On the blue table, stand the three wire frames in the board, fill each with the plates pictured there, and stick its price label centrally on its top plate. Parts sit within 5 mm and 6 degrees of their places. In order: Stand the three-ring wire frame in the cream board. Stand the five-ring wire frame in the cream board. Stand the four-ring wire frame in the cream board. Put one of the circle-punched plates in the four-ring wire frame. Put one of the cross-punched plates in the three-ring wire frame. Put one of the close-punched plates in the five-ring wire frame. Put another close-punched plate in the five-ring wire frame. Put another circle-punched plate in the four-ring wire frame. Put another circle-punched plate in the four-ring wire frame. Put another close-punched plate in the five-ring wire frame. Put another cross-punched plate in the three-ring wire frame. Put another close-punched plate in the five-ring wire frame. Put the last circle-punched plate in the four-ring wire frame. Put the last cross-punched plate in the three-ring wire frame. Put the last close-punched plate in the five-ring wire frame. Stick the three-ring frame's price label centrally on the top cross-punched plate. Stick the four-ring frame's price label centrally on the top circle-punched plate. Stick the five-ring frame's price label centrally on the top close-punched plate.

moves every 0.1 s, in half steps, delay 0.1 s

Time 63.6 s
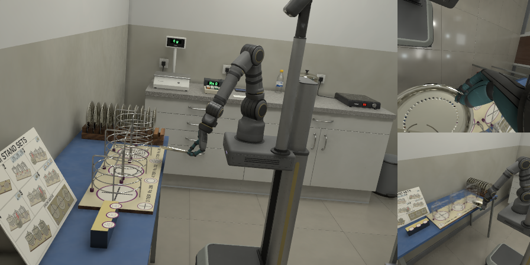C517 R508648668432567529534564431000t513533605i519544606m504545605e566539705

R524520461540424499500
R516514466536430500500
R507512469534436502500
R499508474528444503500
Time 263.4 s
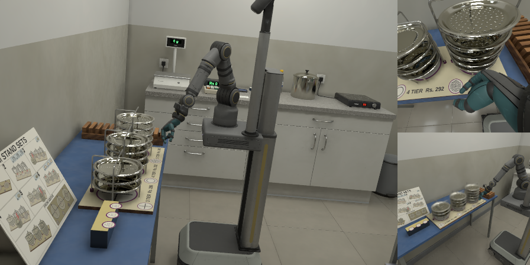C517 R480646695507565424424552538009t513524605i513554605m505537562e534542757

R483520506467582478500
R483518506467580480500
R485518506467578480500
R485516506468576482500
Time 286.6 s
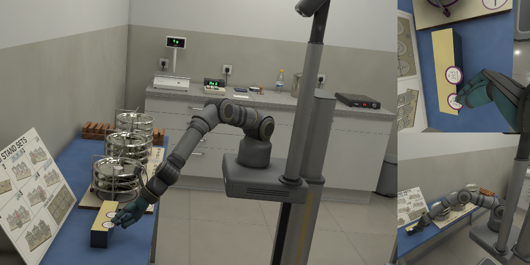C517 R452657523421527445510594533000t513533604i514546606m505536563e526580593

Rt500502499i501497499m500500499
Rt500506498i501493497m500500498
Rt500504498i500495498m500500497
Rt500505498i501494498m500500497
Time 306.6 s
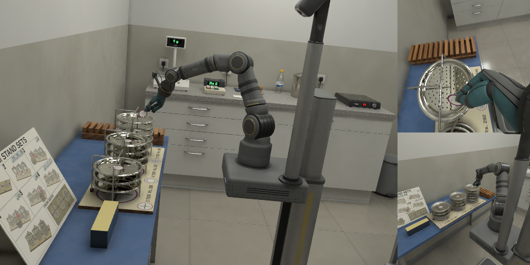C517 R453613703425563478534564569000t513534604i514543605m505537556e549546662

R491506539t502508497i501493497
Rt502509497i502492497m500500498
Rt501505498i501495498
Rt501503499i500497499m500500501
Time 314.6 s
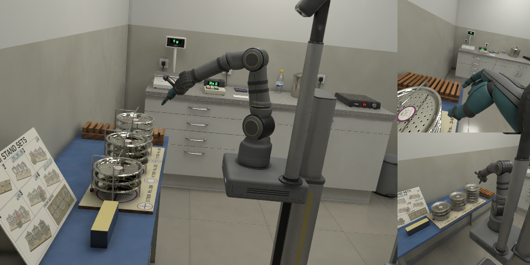C517 R473602710444580521523491597036t512506605i513572606m506537563e560537643

hold
hold
hold
hold
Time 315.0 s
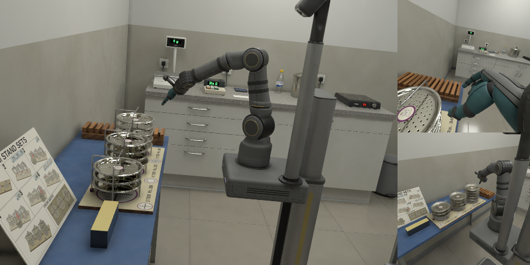C517 R473602710444580520523491597036t512506605i513572606m506537563e560537643

hold
hold
hold
hold
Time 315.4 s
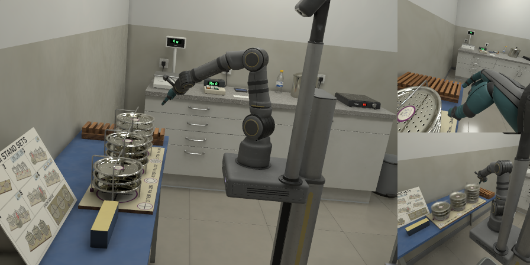C517 R473602710444580520523491597036t512506605i513572606m506537563e560537643

done
